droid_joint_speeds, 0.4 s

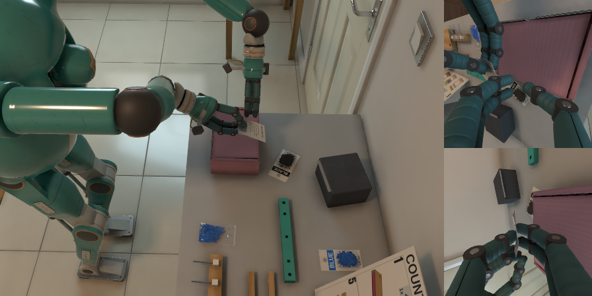R joints 107 30 -112 107 27 -81 -51, 564 -34 145, 87 -6 -50, -50 3 -87, 0, tips 0 -9 145, 12 4 146, -12 5 146. L joints 90 39 -79 60 121 -61 -62, 596 29 138, -2 -57 -82, 1 82 -57, 13, tips 0 16 146, 12 -14 147, -12 -15 147. Torso joints 466. Base. Camera 543 -802 1073, -2 60 -80, 100 3 0

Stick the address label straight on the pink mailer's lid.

[-0.09, -0.32, 0.08, -0.04, 0.10, -0.34, 0.13, 1.00, 0.000, 0.000, 0.000, 0.000, 0.000, 0.000, 0.000, 0.000, 0.000, 0.00, 0.00, 0.00, 0.00, 0.00, 0.00, 0.00, 0.89, 0.000, 0.000, 0.000, 0.000, 0.000, 0.000, 0.000, 0.000, 0.000, 0.000, 0.000, 0.000, 0.000]
